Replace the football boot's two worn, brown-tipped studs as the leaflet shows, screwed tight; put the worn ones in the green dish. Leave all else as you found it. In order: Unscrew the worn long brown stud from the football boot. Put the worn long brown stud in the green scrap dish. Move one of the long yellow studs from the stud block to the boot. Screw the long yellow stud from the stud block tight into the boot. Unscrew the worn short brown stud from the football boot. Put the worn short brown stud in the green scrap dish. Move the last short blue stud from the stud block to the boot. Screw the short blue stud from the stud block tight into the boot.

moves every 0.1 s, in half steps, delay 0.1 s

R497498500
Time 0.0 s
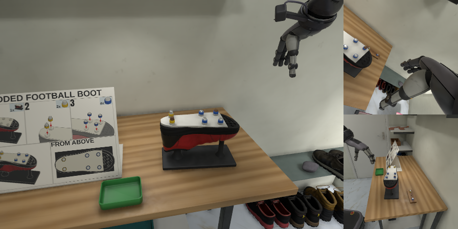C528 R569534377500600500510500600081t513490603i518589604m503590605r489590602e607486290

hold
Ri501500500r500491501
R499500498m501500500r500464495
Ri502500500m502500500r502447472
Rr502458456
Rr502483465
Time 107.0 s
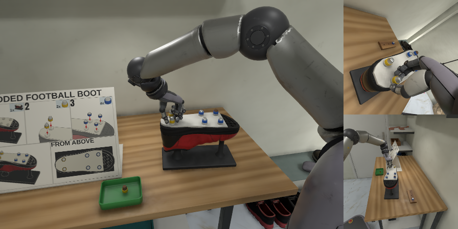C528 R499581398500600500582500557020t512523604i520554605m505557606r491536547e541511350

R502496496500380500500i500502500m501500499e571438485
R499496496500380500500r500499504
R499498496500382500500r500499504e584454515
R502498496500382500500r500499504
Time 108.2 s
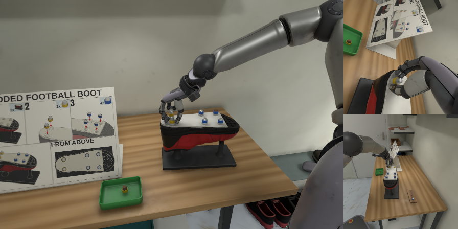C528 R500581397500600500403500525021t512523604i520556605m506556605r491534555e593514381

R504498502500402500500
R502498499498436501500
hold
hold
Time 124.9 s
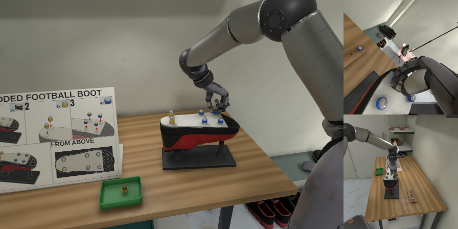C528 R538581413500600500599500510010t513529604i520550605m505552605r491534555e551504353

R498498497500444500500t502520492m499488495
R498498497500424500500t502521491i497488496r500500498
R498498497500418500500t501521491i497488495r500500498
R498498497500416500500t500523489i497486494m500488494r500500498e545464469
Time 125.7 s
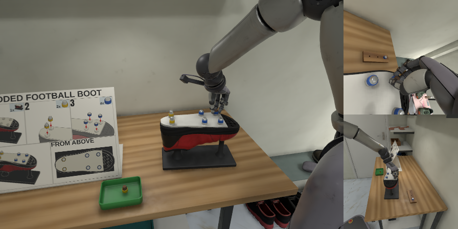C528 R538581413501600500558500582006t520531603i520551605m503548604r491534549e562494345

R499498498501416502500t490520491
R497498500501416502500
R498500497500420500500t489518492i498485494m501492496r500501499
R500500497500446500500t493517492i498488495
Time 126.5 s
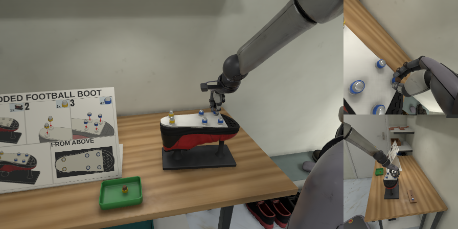C528 R537581413500600501491499600009t509529603i520548604m505553605r491536547e578489345

R504500499498498501500t504521491m499486494
R504500499497476500500t503517493i498492497m500488495
R504500499497454500500t503514495i499494498m501489496e530500510
R504500499499450498500t503512496i499495498m501490496e513498498
R504500499500458500500t502512496m500491496e497498492
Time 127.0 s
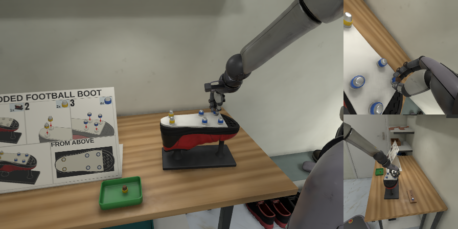C528 R538581413500600499477501597009t510530603i520548605m505553605r491536547e582489346

R502500499500468500500t501511496e498500497
R502500499500472500500e501500502
R502500499500472500500t500508498i499496499m500492497e505502504
R502500499502472499500t501509497e508502507
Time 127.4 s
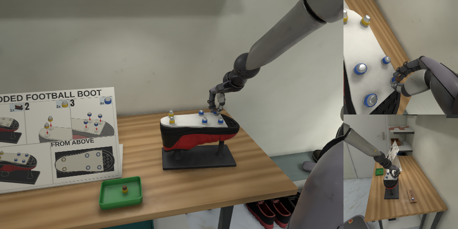C528 R538581413500600499455500589009t511529603i520549605m505552605r491536547e582489345

R502500499500472500500t501510497i498495498e509502508
R502500499500472500500e511502512
R502500499500464500500e518504517
R500500500500448500500e531508529
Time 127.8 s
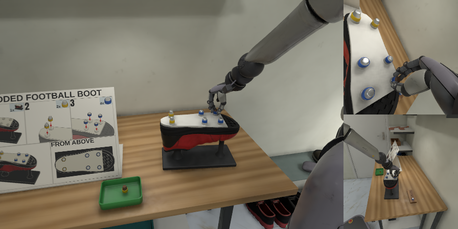C528 R538581413500600500441500581010t512529604i520549605m504552605r491536547e583489347

R500500500500434500500e545514541
R500500500500424500500
R500500500500408500500
R500500500500392500500e554544577
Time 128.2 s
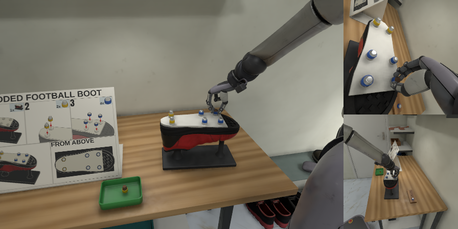C528 R538581413500600500416500554010t512528604i520549605m504552605r491536547e590491353

R500500500500382500500
R500500500500378500500
R500500500500378500500e494558576
R498500501500378500500
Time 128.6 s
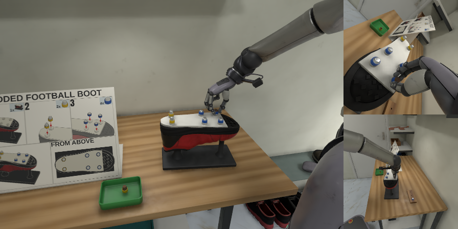C528 R538581413500600500402500479010t512528604i520549605m504551605r491536547e598502370

R498500501500378500500
R498500501500378500500
R498500501500378500500e429548542
R497500500500388500500
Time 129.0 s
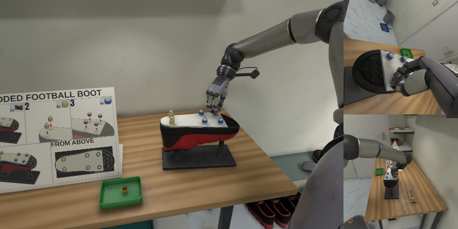C528 R539581413500600500443500418010t513528604i520549605m504551605r491536547e589512380

R497500500500424500500
hold
Rt498511496
R498500497500498497500
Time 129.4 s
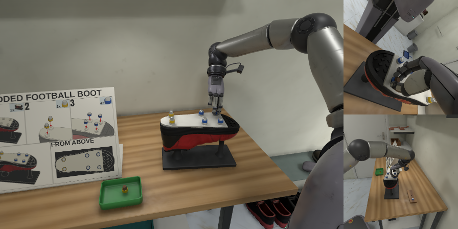C528 R539581413499600500482499402010t513528604i520549605m504551605r491536547e583515382

hold
hold
hold
Re517514510
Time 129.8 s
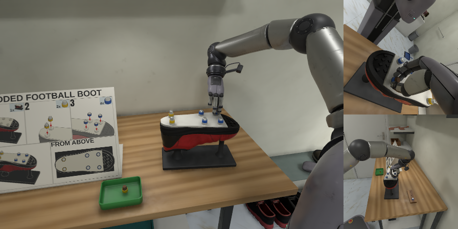C528 R539581413500600500483500401010t512528604i520549605m504551605r491536547e582515382

Re532526519
Re541536525
Re541538525
Re538542524
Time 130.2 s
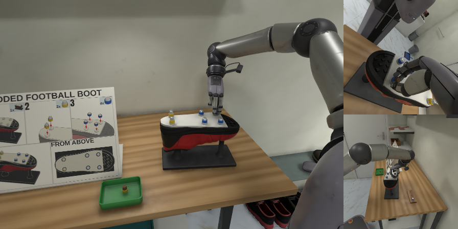C528 R539581413500600500483500401010t512528604i520549605m504551605r491536547e588520386

Re534544522
Re528546521
Re525548521
Re522546519
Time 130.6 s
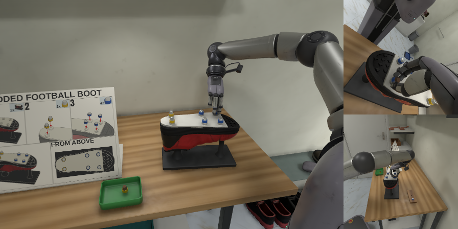C528 R538581413500600500483500401010t512528604i520549605m504551605r491536547e593526389

R497500500500502500500t499506498i500498499m500497499e517538512
R497500500500506500500t500499500i500499500m500499500
R499500498500518500500t500498500i500501500m500501500
R499500498500534500500t500497500i500503500m500503500
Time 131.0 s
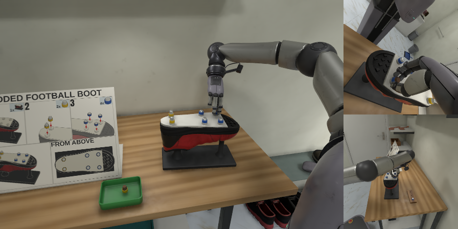C528 R538581413500600500482500402011t512527604i520549605m504551605r491536547e596533391

R499500498501560502500t500497500i499503500m500503500
R500500497501588502500
R502498496500610500500t500499500
R502498496500620500500
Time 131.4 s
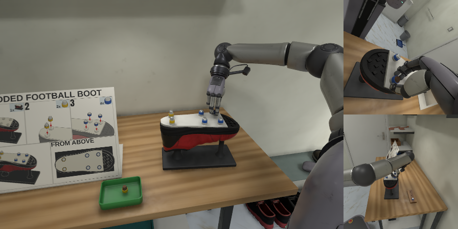C528 R538581414500600500451501413018t512524604i520553605m504554605r491536547e605533390

R499498496500624500500e602540469
R496498495500624503500i500500499
R495498496500624503500e573556474
R495496496500624503500
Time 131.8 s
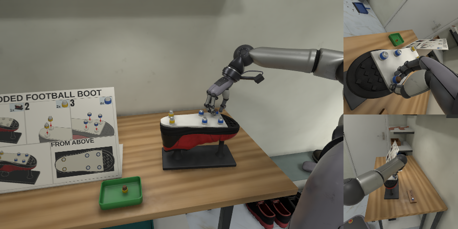C528 R539581413501600501405501470019t512524604i520553605m504555605r491536547e623539384

R496496498501624502500e535546487
R496498498501624502500
R497498500501626502500i500501501m500501500r500499502
R496496501501626502500
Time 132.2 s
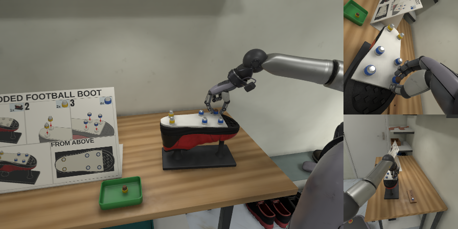C528 R538581413501600500410501544019t512524604i520553604m504555605r491536547e630546381

R496496501501626502500r500499502
R496498501501626502500i500501500r500499502e425414516
R498498501501626502500t500499501m501500500r500499504
R497498500501624502500i500502500m501501500r500499505
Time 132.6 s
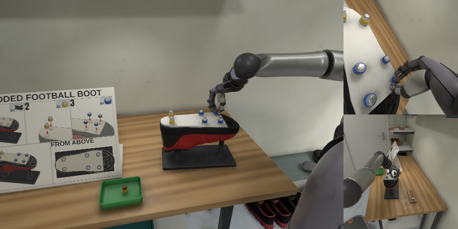C528 R538581413501600499466501594020t512524604i520555605m504556605r491535549e622534383

R497498500502624499500r500500504
R497498500502624499500r500500503
R497498500502624499500
R497498500502624499500e392458485
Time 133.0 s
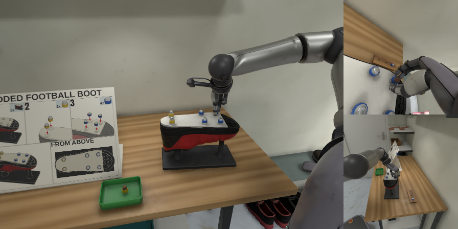C528 R538581413500600499541501591022t512522605i520557605m505557605r492534554e602521385

R499500498500624500500e390450469
R499498498502624499500e388448456
R499496498503600500500e410462460
R499494498503560500500
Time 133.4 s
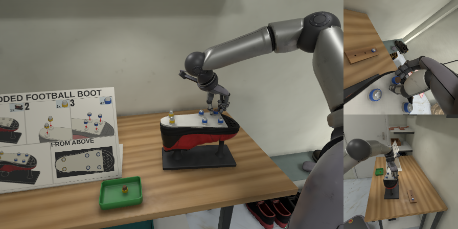C528 R538581413500600499593500536022t512522605i520557605m505557605r492534555e582513381

R499496498
hold
hold
hold
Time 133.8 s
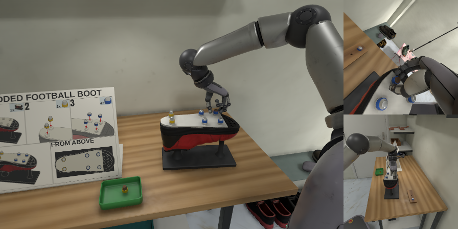C528 R538581414500600500599500511022t512522605i520557605m505557605r492534555e576511378

Rt500506500i500496500m500495500
hold
Rt500506500i500496500m500495500
Rt500502500i500496500m500499500
Rt500502499i500499500
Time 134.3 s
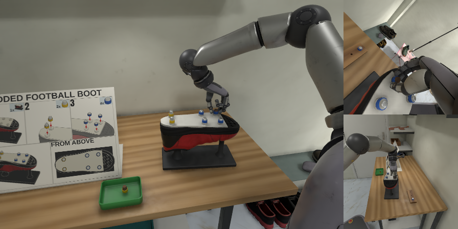C528 R538581414500600500599500511014t512527605i520553605m505553606r492534555e576511378

Rt501507497i500499499m500496498
Rt501513496i499497499m500494498r500500497
Rt501511497
R500498497500490500500e498492491
R500498497500474500500r500500498e498480481
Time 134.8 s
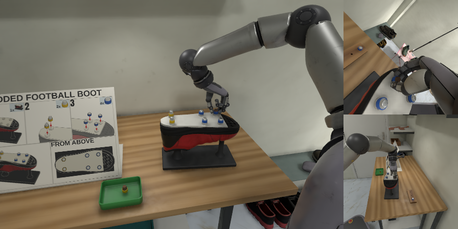C528 R538581414500600500599500511012t513529604i519552605m506553605r492534553e576511378

R500498497500446500500r500500498
R500498497500414500500i500497499r500500498
R500498497500390500500e574480492
R500498497500378500500i500496499m499495498r500501498
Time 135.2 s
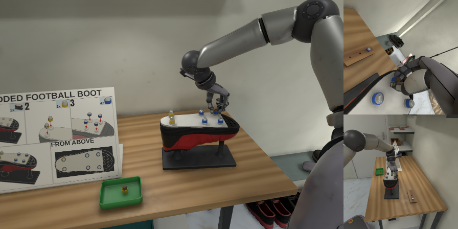C528 R538581413500600500592500539011t513528604i519552605m506552605r492534551e578507374

R500498497500374500500t499512496m499494498e610502503
R500498497500374500500t499514495i499496498m500494497r500501498
R500498497500374500500i499496498r500501498e628532507
R502498499501376502500
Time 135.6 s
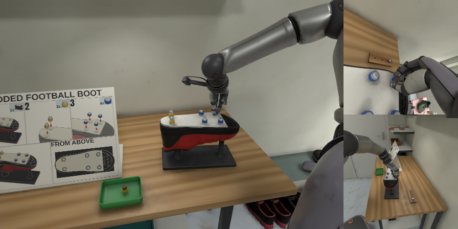C528 R538581413500600500539500592011t514528605i520551605m505551605r492535548e596506374

R500498497501376502500r500501499e642602527
R500498497500374500500e640658541
R499498498500374500500e615692541
R500498500501374502500e578674524
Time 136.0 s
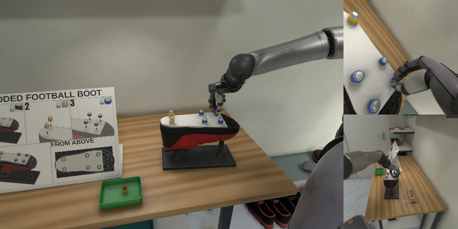C528 R538581413500600499464501593011t513529604i520551604m506553605r491536547e620522378

R500498500501376502500e541628512
R501498502501374502500
R501498502500374500500
R500498500501374502500
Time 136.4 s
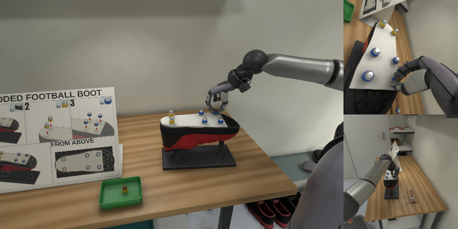C528 R538581413501600499409501541010t513529604i520551604m506553605r491536547e630546381

R498498501501374502500
R498498501500374500500
R497498500500374500500
R497498500498372501500t498512496m499492497
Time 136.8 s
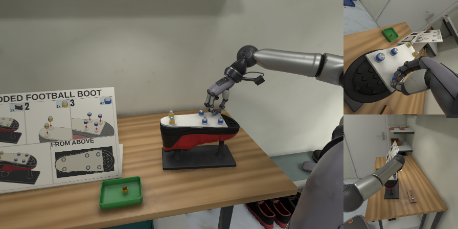C528 R539581413501600500406501466011t513530604i520552605m506553605r491536547e622540385

R497498500498372501500
R496498498500372500500
R496498498500396500500
R496498498499438498500
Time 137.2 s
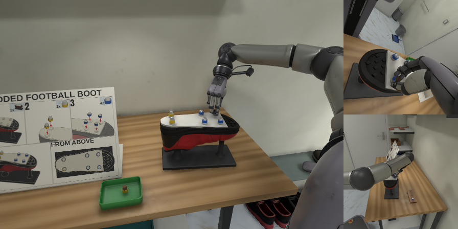C528 R539581414499600500457500410010t513530604i520552604m505553605r491536547e604534390

R498498497
hold
hold
R498498497502504499500t499509497i500496499m500494498
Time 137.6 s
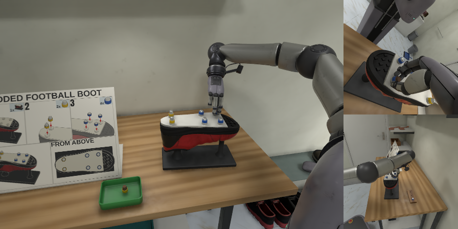C528 R539581414499600499483499402010t513529604i520551604m505552605r491536547e596534391

R498498497502510499500t499503499i500499500m500498499
R499498496502526499500t500499500i500501500m500501500
R499498496502544499500t500498500i500502500m500502500
R499498496500574500500t500497500i500504500m500503500e570514490
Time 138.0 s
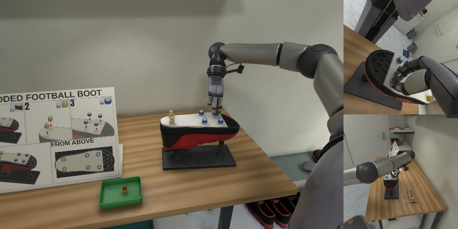C528 R538581414500600500473500404013t513527605i520552605m505553605r491536547e600534391

R500498497500600500500m500503500
R500498497500618500500i500501500m500501500
R501498494500624500500t500497500m500501500r500499502
R498498494500624500500i500500501r500498505
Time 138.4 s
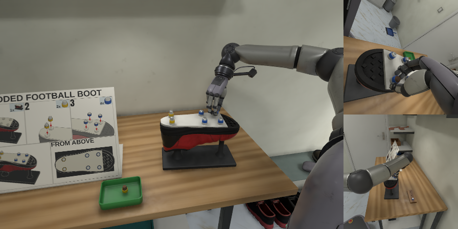C528 R538581414501600500429501429019t513525605i520555605m505556605r491536547e612536388

R496498495500624503500i500501501r500498506
R496498495500624503500i500501500m501500500r500499505
R496498495500624503500r500500504e546550481
R496498498501624502500i500501500
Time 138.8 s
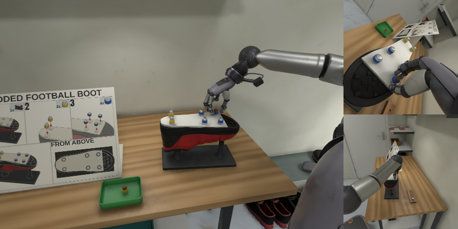C528 R539581413501600500400501499021t513522605i520556605m505557605r492534553e627542382

R496498501501624502500
R496496501501624502500
R497496500501626502500
R497496500501626502500e436418515
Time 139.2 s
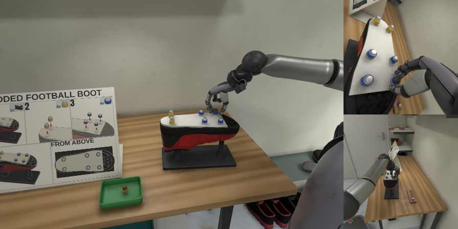C528 R538581413501600499426501568022t513522604i520557605m506556605r492534555e629544382

R496498501501626502500
R496498501501624502500
R497500500502624499500
R497498500502624499500
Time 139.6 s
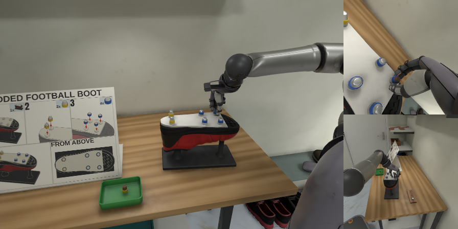C528 R538581413500600499494501600022t513522604i520557605m506556605r492534555e615528384

R497498500502624499500
R497498500502624499500
R499500498502624499500e392458478
R500500497502624499500e389450461
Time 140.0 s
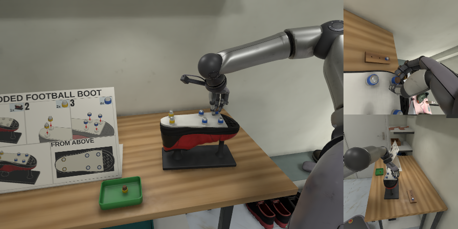C528 R538581413500600499565500576022t513522604i520557605m506556605r492534555e595518384

R499496498503616500500e394452451
R499494498501582502500
R499494498
R502498499500512500500
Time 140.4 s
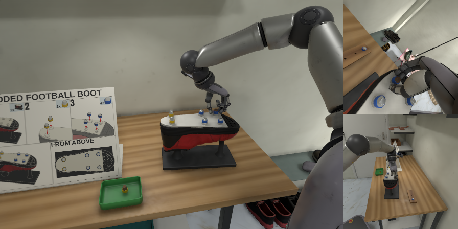C528 R538581413500600500599500516022t513522604i520557605m506556605r492534555e577511378

hold
hold
R498498497t500504500i500495500m500496500
Rt500505500m500495500
